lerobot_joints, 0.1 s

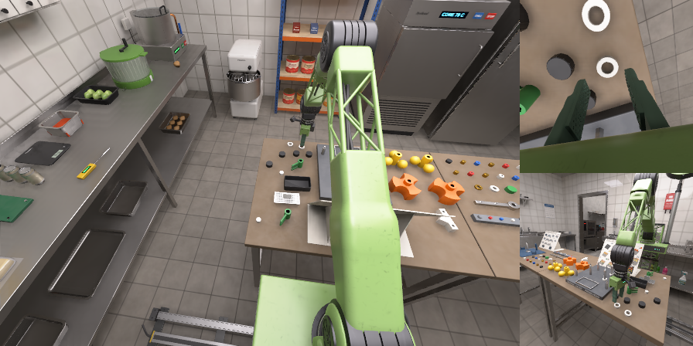R joints -5 59 87 -1 34 -76, 966 83 48, 0 -1 -100, 99 -15 0, 48. Torso joints 816. Base. Camera 16 205 872, 64 9 -77, 13 -99 0
{"j1.pos": -5.3, "j2.pos": 59.4, "j3.pos": 87.0, "j4.pos": -0.6, "j5.pos": 33.7, "j6.pos": -75.5, "grip.pos": 46, "t1.pos": 815.7, "forward.pos": 0.0, "left.pos": 0.0, "turn_left.pos": 0.0}

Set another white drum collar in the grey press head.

{"j1.pos": -5.3, "j2.pos": 59.4, "j3.pos": 87.0, "j4.pos": -0.5, "j5.pos": 33.6, "j6.pos": -75.6, "grip.pos": 46, "t1.pos": 815.6, "forward.pos": 0.0, "left.pos": -0.1, "turn_left.pos": 0.0}
